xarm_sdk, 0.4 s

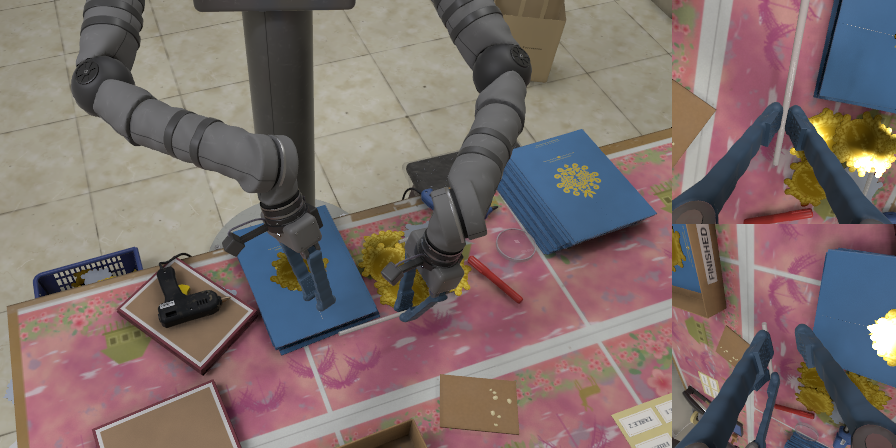R 666 65 150, 32 28 -90, -75 -51 -43, 26. L 662 216 90, 4 -21 -98, -93 -37 4, 4. Camera 1278 51 1109, -62 4 -78, 5 100 1
right.set_servo_cartesian([665.6, 64.7, 150.4, -154.7, 2.6, -54.4])
right.set_gripper_position(176)
left.set_servo_cartesian([662.2, 215.5, 90.4, 177.4, -12.1, -67.5])
left.set_gripper_position(30)

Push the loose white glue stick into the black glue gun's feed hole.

right.set_servo_cartesian([665.8, 65.7, 150.2, -154.5, 2.6, -54.4])
left.set_servo_cartesian([652.9, 136.2, 109.2, 174.7, -18.5, -62.7])
left.set_gripper_position(10)
